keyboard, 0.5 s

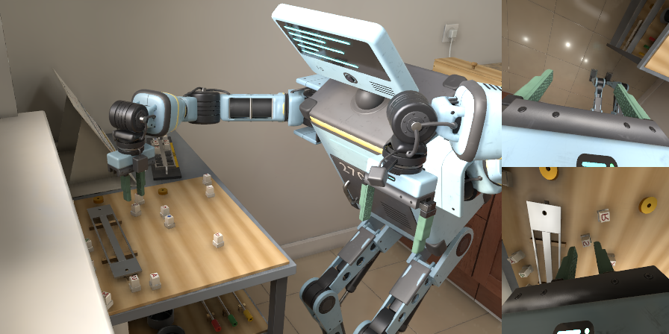R -278 623 1124, -1 100 -1, 66 1 75, 31. L 261 468 743, 0 100 0, -57 0 82, 110. Base. Camera 697, 1 43 90, 100 -3 0

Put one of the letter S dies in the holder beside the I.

R> f26 w1 q2
